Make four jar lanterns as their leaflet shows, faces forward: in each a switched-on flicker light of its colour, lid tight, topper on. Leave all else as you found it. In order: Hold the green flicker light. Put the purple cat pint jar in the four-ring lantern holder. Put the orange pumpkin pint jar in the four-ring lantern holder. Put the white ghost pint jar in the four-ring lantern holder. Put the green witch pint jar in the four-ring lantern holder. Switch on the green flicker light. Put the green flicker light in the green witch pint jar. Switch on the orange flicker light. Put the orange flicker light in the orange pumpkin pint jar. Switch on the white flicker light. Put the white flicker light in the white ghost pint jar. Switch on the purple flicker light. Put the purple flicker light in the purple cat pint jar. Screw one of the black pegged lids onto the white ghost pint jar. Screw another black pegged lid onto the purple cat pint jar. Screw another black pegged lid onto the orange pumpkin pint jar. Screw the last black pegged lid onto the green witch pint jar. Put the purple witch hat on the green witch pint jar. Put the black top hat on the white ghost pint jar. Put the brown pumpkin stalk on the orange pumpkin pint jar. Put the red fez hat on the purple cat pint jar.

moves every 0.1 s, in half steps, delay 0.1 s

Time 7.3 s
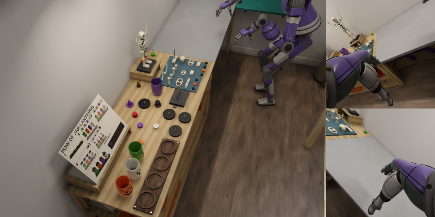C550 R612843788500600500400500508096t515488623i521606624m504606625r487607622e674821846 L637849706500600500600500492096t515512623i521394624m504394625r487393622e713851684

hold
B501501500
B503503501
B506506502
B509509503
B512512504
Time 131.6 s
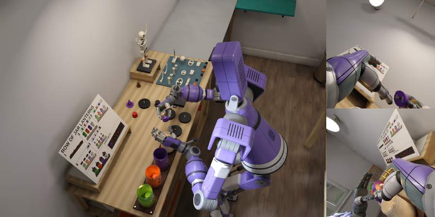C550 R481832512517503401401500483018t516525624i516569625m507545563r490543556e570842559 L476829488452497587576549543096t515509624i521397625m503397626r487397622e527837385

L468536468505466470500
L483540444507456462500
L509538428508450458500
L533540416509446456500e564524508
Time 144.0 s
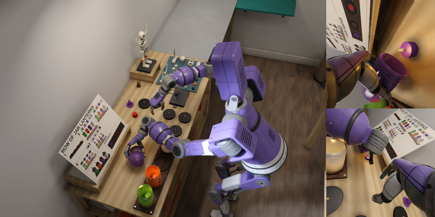C550 R469849539500600500413500451034t515513624i516580626m507544574r490540566e556806583 L435871469511562422599500514076t515501625i521411626m505410625r487411621e504829455

L500498500498500499500
L500498500
hold
hold
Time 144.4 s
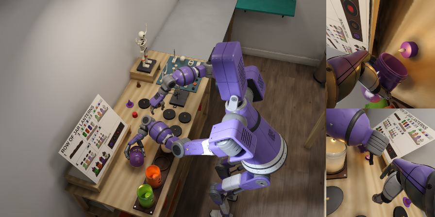C550 R469849539500600500413500451034t515513624i516580626m507544574r490540566e556806583 L435870469511561421599500514076t515501625i521411626m505410625r487411621e504829456

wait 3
L500492500
L500484500
L500468500
R498500499 L497454501501502503500e490496483
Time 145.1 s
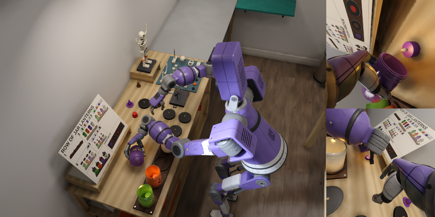C550 R469850539500600500413500451034t515513624i516580626m507544574r490540566e556806583 L435868469511561421599500514076t515501625i521411626m505410625r487411621e504829455

R493504491500502500500 L489442500507504509500e488498471
R484510476500504500500 L483438495516508515500e490506460
R466520454500508500500 L481442484526512526500e498522439
R449530433500514500500 L483444472534516533500e508534415
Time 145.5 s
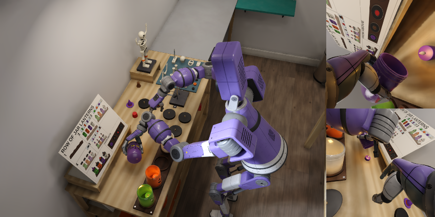C550 R466851536500600500412500453034t515513624i516580626m507544574r490540566e554807581 L432857469502568426599507509076t515501625i521411626m505410625r487411621e502829450

R435538414500518500500 L494452455538518539500e523546397
R427542402500520500500 L506454440541518542500e551558393
R426542400501520503500 L517460429541518542500e566554386
R423544396501522503500 L525460422541520542500e574542372
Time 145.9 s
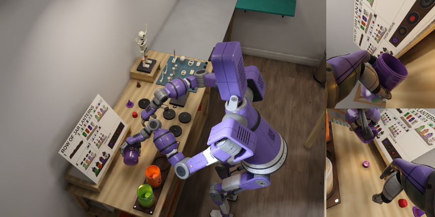C550 R453859518501600499406501465034t515513624i516580626m507544574r490540566e541812569 L430848460473582450594533503076t515501625i521411626m505410625r487411621e507838430

R423544401501522503500 L525462422541520542500
R426542404501520503500 L525464422541518542500
R439536420501516503500 L528466425541518542500
R454528437501514503500e462486412 L531468426541518542500e598476371
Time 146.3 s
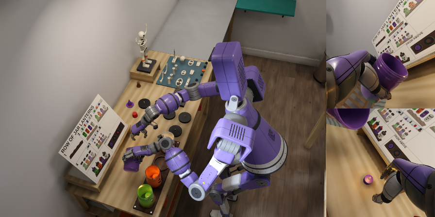C550 R438868498501600499402501478034t515513624i516580626m507544574r490540566e527815545 L434840445442579480580559504076t515501625i521411626m505410625r487411621e523844403

R472516463e476480447 L538474436540518541500e605470391
R485506483501504503500e486484475 L541480445538518539500e613478426
R495504496 L540488458531516531500
L533494472522510521500t500482501i501510500m499504500
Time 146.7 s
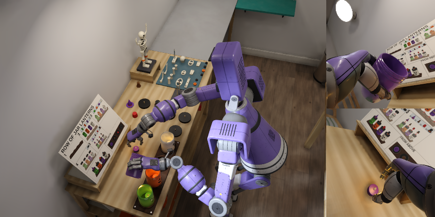C550 R432871491500600500401500483034t515513624i516580626m507544574r490540566e521812532 L441834433421561509562577514076t514501625i521411626m505410625r487411621e545839381

L521498485512506513500
L509500493506502507500
hold
hold
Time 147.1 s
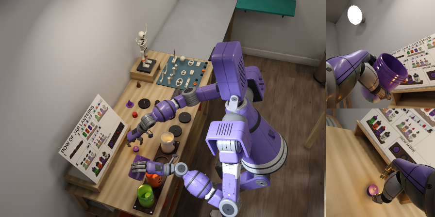C550 R432871491500600500401500484034t515513624i516580626m507544574r490540566e521812532 L445834431417553517556581518076t514501625i522411626m504410625r487411621e557840380

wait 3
Lt501482501i499509500
hold
hold
R500504500
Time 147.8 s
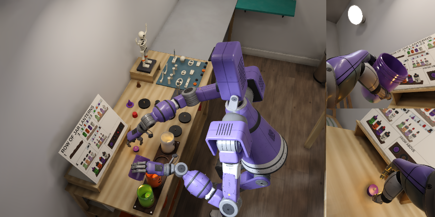C550 R432871491500600500401500484034t515513624i516580626m507544574r490540566e521812532 L445834430417553517556581518076t515501625i521411626m504410625r487411621e557840380

R500512500e496496499
R501528498e496496494
R500538500t500503500i500497500e496498488
R501542498498500499500t500505500i500495500e499506480
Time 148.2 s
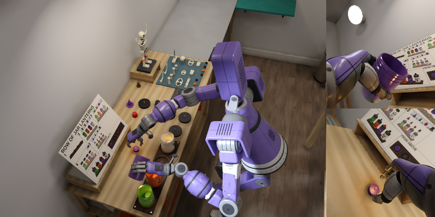C550 R432874491500600500401500484034t515513624i516580626m507544574r490540566e520811532 L445834430417553517556581518076t515501625i521411625m504410625r487411621e557840380

R500536500t500505500i500495500e501508481
R500524500t500504500i500495500e501508487
R500512500t500504500i500494500
Rt500504500i500494500
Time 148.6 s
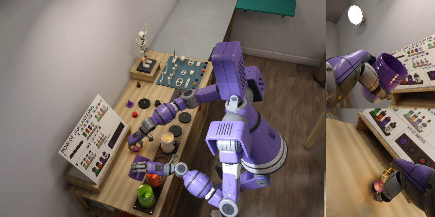C550 R432881491500600499401500484026t515518624i516574626m507544574r490540566e521813528 L445834430417553517556581518076t515501625i521411625m504410625r487411621e557840380

Rt500504500i500494500
Rt500501500
Rt501509498i501490497m500500499r500500499
Rt501519495i502482494m500500497r500500497
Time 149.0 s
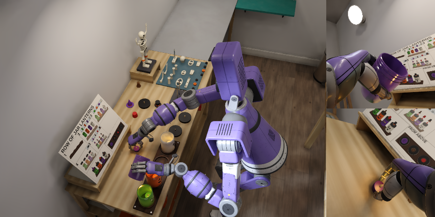C550 R432882491500600499401500484021t515521625i515569626m507544574r490540566e521813528 L445834430417553517556581518076t515501625i521411625m504410625r487411621e557840380

Rt502526492i503476491
R500498500t502526493m500500497r500500497
R500492500t502527492i504474491m500500497r500500497
R501482496497502501500m500500497
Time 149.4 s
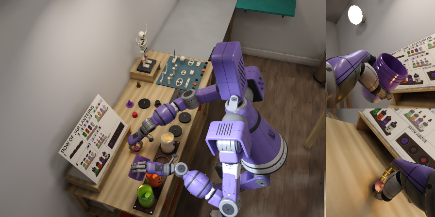C550 R432881491500600500401500484018t515522624i515567625m507544570r490540562e521813528 L445834430417553517556581518076t515501625i521411625m504410625r487411621e557840380

R509464488488506502500t502528491m500500497r500500497e501490535
R517444479478510502500i505473490m500500497
R528424466464518505500m500500497r500501497e516494569 L502498501
R538408453452524507500m500500497e526506570
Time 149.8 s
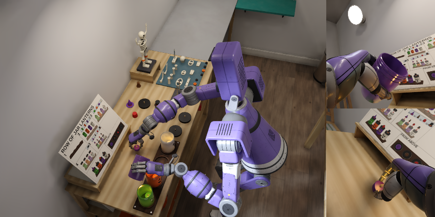C550 R434873487498599489401497489018t515523624i516568625m507544566r490540558e521811534 L445834430417553517556581518076t515501625i521411625m504410625r487411621e557840380

R545400445443528508500e533522563 Lt499482501m501504500
R550400440439530508500m500501498r500501499e539538543
R551400436436532509500e542550523 L500498500
R549400436436532509500e540558501
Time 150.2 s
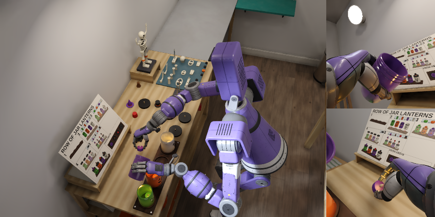C550 R444852474486587453401491512018t514523624i518568625m507545563r490542556e528815547 L445834430417553517556581518076t515501625i521411626m504410625r487411621e557840380

R549404436436530509500e540566481
R548408437439528508500e539568462
R540422447450524508500t505527492r500501499e534556453
R530442458461520506500e525544454
